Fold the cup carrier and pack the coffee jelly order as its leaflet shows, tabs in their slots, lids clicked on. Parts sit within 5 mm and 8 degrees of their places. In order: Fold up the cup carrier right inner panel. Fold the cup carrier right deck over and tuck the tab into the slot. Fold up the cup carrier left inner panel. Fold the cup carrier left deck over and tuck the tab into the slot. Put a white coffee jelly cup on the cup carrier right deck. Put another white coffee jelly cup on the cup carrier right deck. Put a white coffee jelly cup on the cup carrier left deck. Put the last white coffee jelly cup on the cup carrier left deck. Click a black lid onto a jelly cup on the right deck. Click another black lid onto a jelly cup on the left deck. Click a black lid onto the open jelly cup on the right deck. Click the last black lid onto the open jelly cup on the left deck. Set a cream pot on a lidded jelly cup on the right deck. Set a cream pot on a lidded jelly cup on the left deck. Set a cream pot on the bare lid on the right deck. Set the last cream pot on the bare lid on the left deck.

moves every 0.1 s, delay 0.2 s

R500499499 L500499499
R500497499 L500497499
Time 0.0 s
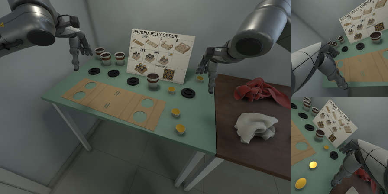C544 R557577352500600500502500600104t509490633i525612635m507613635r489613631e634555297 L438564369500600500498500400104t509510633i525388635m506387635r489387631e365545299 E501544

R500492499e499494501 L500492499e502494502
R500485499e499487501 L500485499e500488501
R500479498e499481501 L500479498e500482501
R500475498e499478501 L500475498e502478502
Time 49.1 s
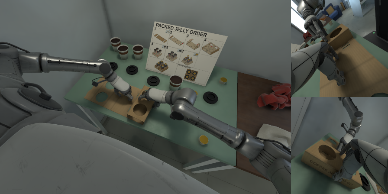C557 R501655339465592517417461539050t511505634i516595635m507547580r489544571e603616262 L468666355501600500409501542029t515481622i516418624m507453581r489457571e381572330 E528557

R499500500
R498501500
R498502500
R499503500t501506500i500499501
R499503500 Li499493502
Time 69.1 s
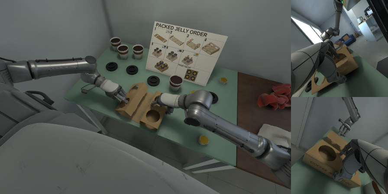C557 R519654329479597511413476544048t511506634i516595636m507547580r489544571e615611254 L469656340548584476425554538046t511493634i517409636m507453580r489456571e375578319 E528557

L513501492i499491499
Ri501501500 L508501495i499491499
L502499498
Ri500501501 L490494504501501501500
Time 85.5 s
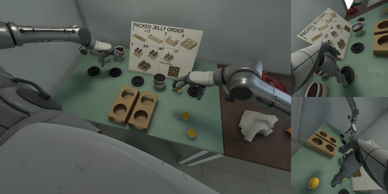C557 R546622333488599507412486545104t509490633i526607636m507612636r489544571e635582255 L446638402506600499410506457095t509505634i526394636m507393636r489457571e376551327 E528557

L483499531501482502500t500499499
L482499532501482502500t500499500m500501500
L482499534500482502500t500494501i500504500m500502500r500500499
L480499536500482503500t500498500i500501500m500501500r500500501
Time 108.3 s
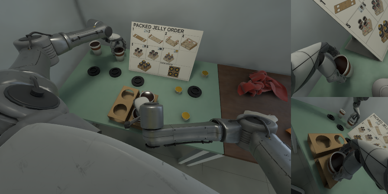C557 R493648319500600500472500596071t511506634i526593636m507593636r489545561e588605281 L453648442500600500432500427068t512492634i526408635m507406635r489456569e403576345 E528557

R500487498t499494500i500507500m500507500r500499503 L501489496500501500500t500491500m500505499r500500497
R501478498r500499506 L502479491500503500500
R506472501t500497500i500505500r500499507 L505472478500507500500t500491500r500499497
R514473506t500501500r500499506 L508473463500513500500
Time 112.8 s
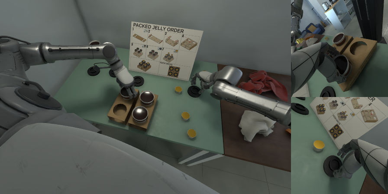C557 R577655366500600500472500596056t513515634i525587636m507587635r489543572e626582267 L474648352500600500427500568070t511493634i526408635m507406635r488454560e385571333 E528557

Lt500501500i500499500m500499500
L500497499t500503500i500497500m500497500
L500488499t499506500i500493500m500493500r500501503
L500480499i500493500m500494500r501502506
L498478502500498500500m500497500r501503507
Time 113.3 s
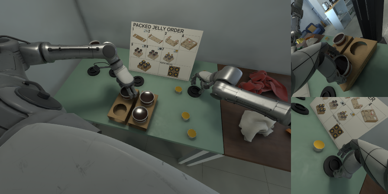C557 R577655366500600500472500596056t513515634i525587636m507587635r489543572e626582267 L474645352500600500427500568077t511496634i526404636m507402635r488454561e384569333 E528557

L494481507500496500500t500501500r501502507
L488486518500492500500r500501505
L482491528500487500500
L479494533500483500500
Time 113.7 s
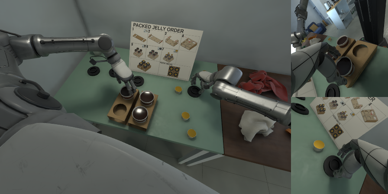C557 R577655366500600500472500596056t513515634i525587636m507587635r489543572e626582267 L472638355500600500424500565084t510499634i526400635m507399635r490457569e383565333 E528557

L479496532500482500500r500500501e495490496
L480497530500482500500e496490497
L482498528500482500500
L482498527501482500500
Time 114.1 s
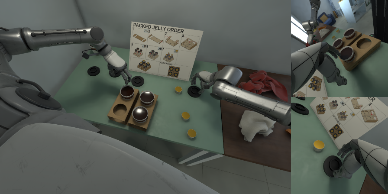C557 R577655366500600500472500596056t513515634i525587636m507587635r489543572e626582267 L463636370500600499410500544084t510499634i526399635m507399635r489457571e380559330 E528557

L483498526501482500500
L484498525501482500500
L484499525501482501500i500499500m500499500
L484499524501482501500
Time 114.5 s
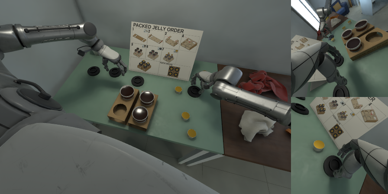C557 R577655366500600500472500596056t513515634i525587636m507587635r489543572e626582267 L454636383501600499401501514084t510499634i526399635m507399635r489457571e377556327 E528557

L485499523501482500500
L485499523501482500500
L485499523501482500500
L485499522501482500500
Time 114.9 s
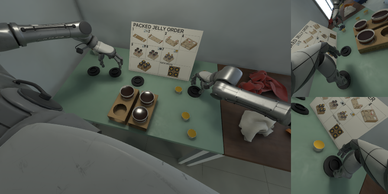C557 R577655366500600500472500596056t513515634i525587636m507587635r489543572e626582267 L448636393500600499400500490085t510499634i526399635m507398635r489457571e376555327 E528557

L485499522501482500500
L485500522501482501500
L486500522500482501500t500501500i500499500e504499505
L486499522501482500500
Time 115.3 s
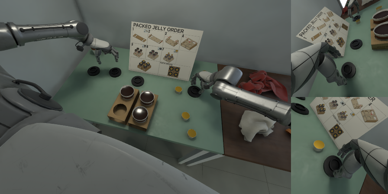C557 R577655366500600500472500596056t513515634i525587636m507587635r489543572e626582267 L441636404501600499407500464085t510499634i526399635m507398635r489457571e376554326 E528557

L486499523501482500500
L486499523501482500500
L486500522501482501500m500499500
L485500523501482501500
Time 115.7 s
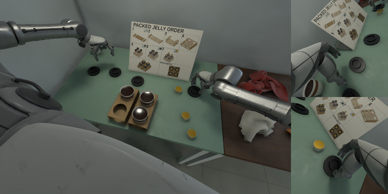C557 R577655366500600500472500596056t513515634i525587636m507587635r489543572e627582267 L435636414501600499420500440086t510500634i526398636m507398635r489457571e377553328 E528557

L485499523501482500500
L485499524501482500500
L485500524501482501500
L484500526501481501500
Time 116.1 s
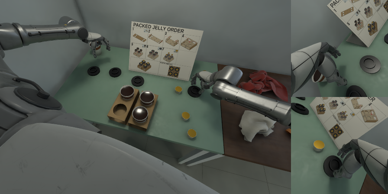C557 R577655366500600500472500596056t513515634i525587636m507587635r489543572e627582267 L427637426501600499442500418086t510500634i526398636m507398635r489457571e379556330 E528557

L484500526501481501500
L483500527501482501500
L483500528501482501500
L481500530501482501500
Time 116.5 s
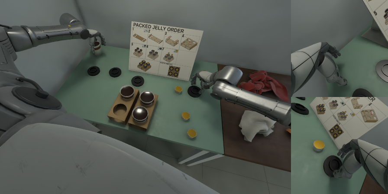C557 R577655366500600500472500596056t513515634i525587636m507587635r489543572e627582267 L420637439501600499467500406086t510500634i526398636m507398635r489457571e384561334 E528557

L480500532501482501500
L481500531501484501500
L483501527501486501500
L488502520501490501500
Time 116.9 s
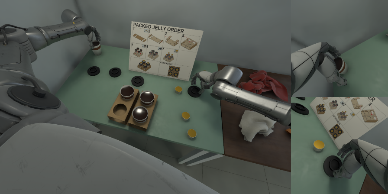C557 R577655366500600500472500596056t513515634i525587636m507587635r489543572e627582267 L412638451501600499490499401086t510500634i526398636m507398635r489457571e391566339 E528557

L494504511501495502500
R500499498 L498503504501498502500
hold
hold
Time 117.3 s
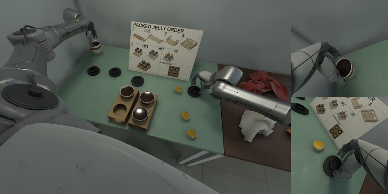C557 R577655366500600500472500596056t513515634i525587636m507587635r489543572e627582266 L407640459501600500502500400086t510500634i526398636m507397635r489457571e403571346 E528557

hold
hold
hold
L501498496
hold
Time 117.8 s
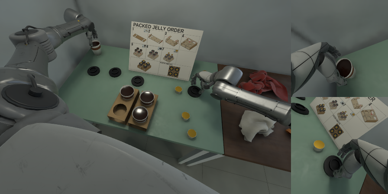C557 R577655366500600500472500596056t513515634i525587636m507587635r489543572e627582266 L407640459500600500502500400086t510500634i526398636m507397635r489457571e403571346 E528557

hold
hold
hold
L501502499
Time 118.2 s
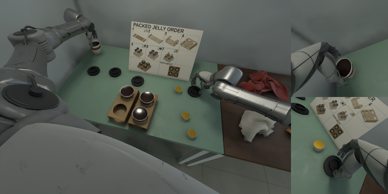C557 R577655366500600500472500596056t513515634i525587636m507587635r489543572e627582266 L407640459500600500502500400086t510500634i526398636m507397635r489457571e402571346 E528557

L500506499
L500512499
L500515498t500499500i500501500m500501500
L501513498t501495500i500505500m500505500
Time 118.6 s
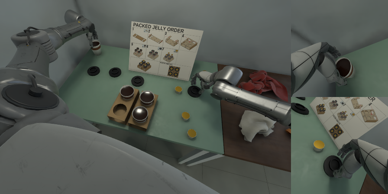C557 R577655366500600500472500596056t513515634i525587636m507587635r489543572e627582266 L407642459500600500502500400086t510500634i526398636m507397635r489457571e403572346 E528557

L501508498t501492500i500508500m500508500
L501504497t502490500i500510500m500511500
Lt500499500i499500500m500501500
Lt500495500i499501500m500501500r500499499
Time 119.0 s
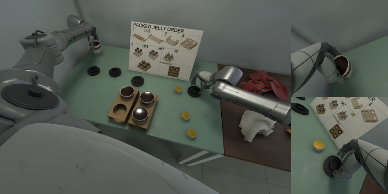C557 R577655366500600500472500596056t513515634i525587636m507587635r489543572e627582266 L407648459500600500502500400072t511493634i526406636m507405635r489457571e407576347 E528557

Lt500492500i499502500m500502499r500500497
L501499498t500491500i500505500m500504499
Lt500491500i500505500m500505500r500500497
Lt500491500m500505500r500500497
Lt500491500r500500497
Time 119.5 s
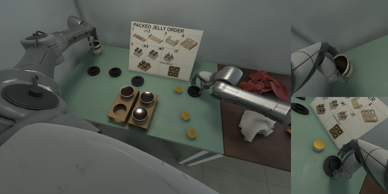C557 R577655366500600500472500596056t513515634i525587636m507587635r489543572e627582266 L407648459500600500502500400069t512491634i525407636m507406635r489457568e407576347 E528557

Lt500491500r500500497
L501498497t500491500r500499497
L502492494t500491500r500499497
L503486490500502500500t500491500r500499497e486490495
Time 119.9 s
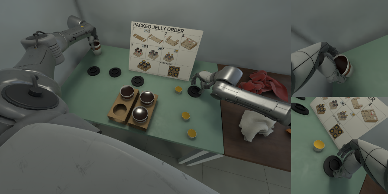C557 R577655366500600500472500596056t513515634i525587636m507587635r489543572e627582266 L407648459500600500502500400069t512491634i525407635m507406635r489457565e407576348 E528557

L506483478500507500500t500491500
L510484465500513500500t500491500r500499498
L513486458500516499500t500491500
L514488457500518499500t500491500r500498499
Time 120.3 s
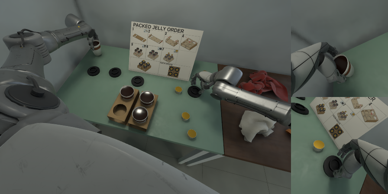C557 R577655365500600500472500596056t513515634i525587636m507587635r489543572e626582266 L409644453499600500495500400068t512491634i525407636m507406635r489455562e398572343 E528557

L514491459499519499500t500491500
L513492461499519499500t500491500
L512493463499518499500t500491500
L512493465499518499500t500491500
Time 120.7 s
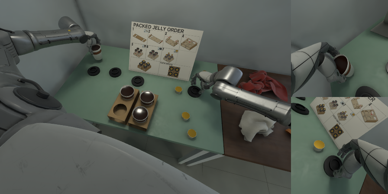C557 R577655366500600500472500596056t513515634i525587636m507587635r489543572e627582267 L415641436499600500469500405068t512491634i525407636m507406635r489453560e383563332 E528557

L512493466499519499500t500491500
L511493467500519499500t500491500
L511493467500518499500t500491500
L511494468499518500500t500491500
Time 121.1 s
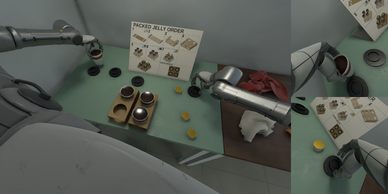C557 R577655366500600500472500596056t513515634i525587636m507587635r489543572e627582267 L420639420500600501441500419068t512491634i525407636m507406635r489453560e375552325 E528557

L510494469499519500500t500491500
L510494470499519499500t500491499
L510494470499519499500
L511494470499519500500
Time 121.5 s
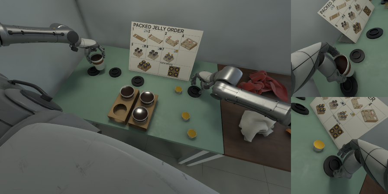C557 R577655366500600500472500596056t513515634i525587636m507587635r489543572e627582267 L424638408500600500424500435068t512491634i525407636m507406635r489453560e373547322 E528557

L510494471500518500500e499493498
L510494471500518500500
L510494471499519500500
L510495471499519499500
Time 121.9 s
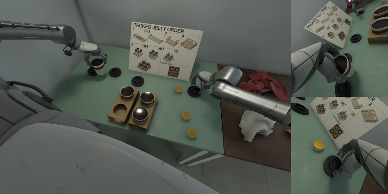C557 R577655366500600500472500596056t513515634i525587636m507587635r489543572e627582267 L428636396500600501409500458068t512491634i525407636m507406635r489453560e371542319 E528557

L511495471499519499500
L510495471500519500500
L510494471500518500500
L511494470499518500500
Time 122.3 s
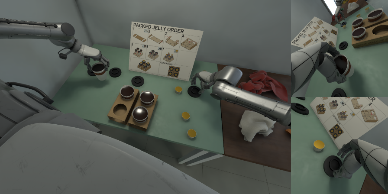C557 R577655366500600500472500596056t513515634i525587636m507587635r489543572e627582267 L433635382500600501401500489068t512491634i525407636m507406635r489453560e370539317 E528557

L512495470499519500500
L512495471499519499500
L512495470500518499500
L512494470500518500500
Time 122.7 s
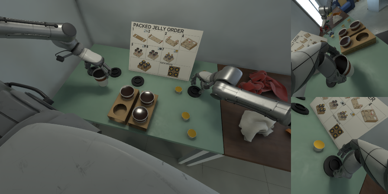C557 R577655366500600500472500596056t513515634i525587636m507587635r489543572e626582267 L437634369500600500401500516068t512491634i525407636m507406635r489453560e370537317 E528557

L512494469500519500500
L513494469500519500500
L515495468499518500500
L516495468499518500500
